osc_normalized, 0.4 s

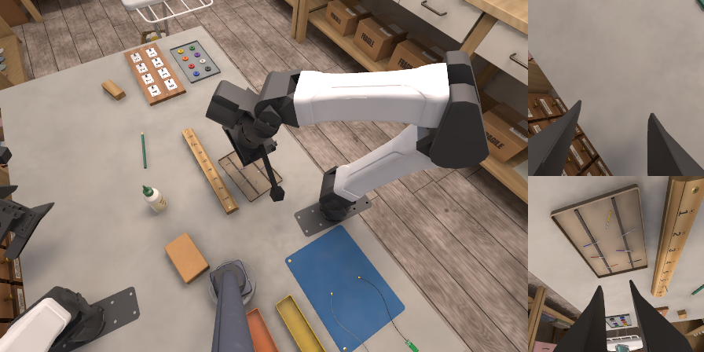R 228 -151 100, 49 5 -87, -13 99 -1, 30. L 320 315 129, 54 -6 -84, -67 -64 -38, 75. Camera -100 -28 628, 45 -21 -87, -42 -91 0

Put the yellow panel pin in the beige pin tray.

[-0.076, -0.043, 0.102, -0.034, 0.144, 0.065, 0.19, 0.000, 0.000, 0.000, 0.000, 0.000, 0.000, -1.00]
